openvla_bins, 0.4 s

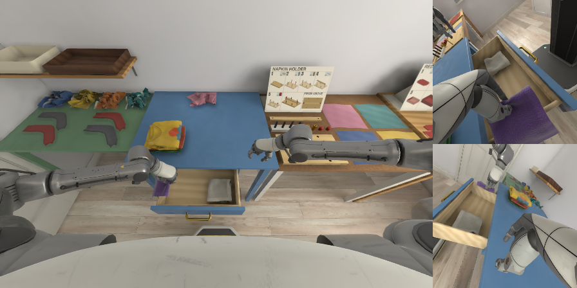R 203 72 722, -3 58 82, -95 -28 16, 27, tips 14 21 134, 17 80 135, 7 47 80, -11 43 71. L -248 197 745, -24 57 79, -97 -14 -19, 0, tips 17 -41 133, 17 -62 134, 7 -48 68, -11 -46 60. Base. Head 0 54. Camera 1500, 0 -58 -81

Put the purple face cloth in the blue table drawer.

128 128 128 128 128 128 65 128 128 128 128 128 128 128 128 128 128 128 128 140 133 135 128 122 132 0 128 128 128 128 128 128 128 128 128 128 128 128 128 128 128 128 128
